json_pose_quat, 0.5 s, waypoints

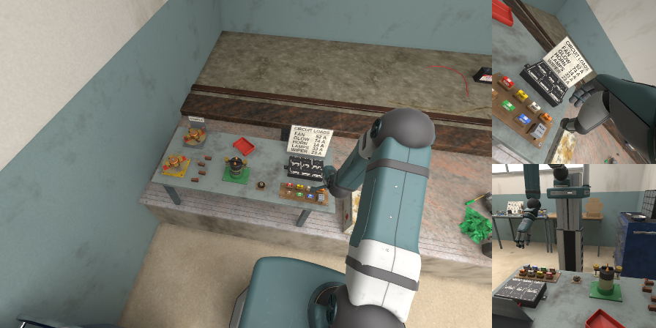R 584 -5 179, 14 -12 -98, 98 13 12, 36, tips 15 21 124, 21 72 125, 4 73 125. Base. Camera 9 194 1031, 54 17 -82, 29 -96 0
{"arm": {"position": [0.584, -0.005, 0.179], "rotation": [0.091, 0.659, 0.746, 0.000], "gripper": 0.036, "thumb": [0.015, 0.021, 0.124], "index": [0.021, 0.072, 0.125], "middle": [0.004, 0.073, 0.125]}, "base": [0.000, 0.000, 0.000]}

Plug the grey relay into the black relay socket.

{"arm": {"position": [0.582, -0.010, 0.114], "rotation": [0.091, 0.663, 0.743, 0.000]}}
